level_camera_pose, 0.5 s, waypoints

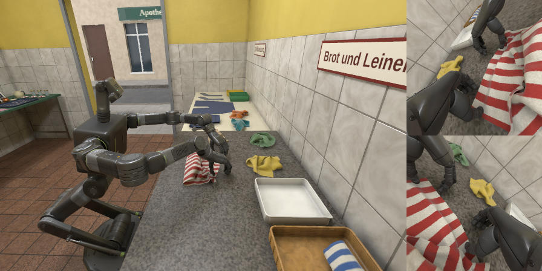R 67 586 851, 9 100 2, 95 -9 29, 46, tips 15 16 124, 21 77 126, 4 77 126, -12 78 122, -28 80 109. L 69 586 1024, 6 100 -6, -69 8 72, 46, tips 14 -17 124, 21 -77 125, 4 -78 126, -12 -78 122, -28 -80 109. Base. Camera 604, -1 41 91, 100 3 0
R517647463509600502595491529046t500500500i500500500m500500500r500500500l500500500 L517647506506600494431508572046t500500500i500500500m500500500r500500500l500500500 B500500500

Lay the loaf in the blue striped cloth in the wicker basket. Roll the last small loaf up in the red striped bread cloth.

R521647463509600503594491533047t500499501 L520647506507600493431509572046t501501500
